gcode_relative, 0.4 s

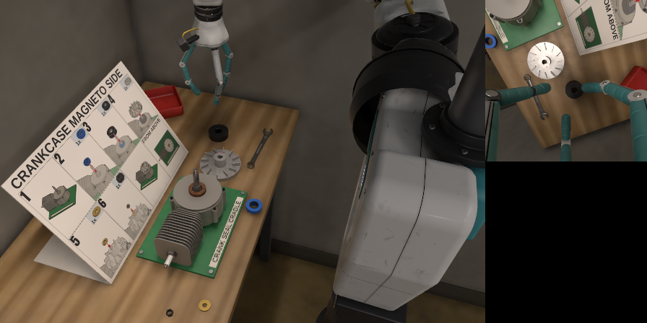R 433 -437 194, 2 -1 -100, 65 -76 2, 55, tips 0 -34 200, 30 17 199, -30 17 199. Base. Camera 81 346 815, 23 -67 -71, -94 -33 0

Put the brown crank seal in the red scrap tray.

G91 G1 X-20.2 Y89.6 Z2.0 A-0.8 B-0.5 C0.0 S45.7
M100 (thumb) 0.0 1.0 -0.1
M100 (index) -2.3 -1.3 0.0
M100 (middle) 2.4 -0.4 0.0
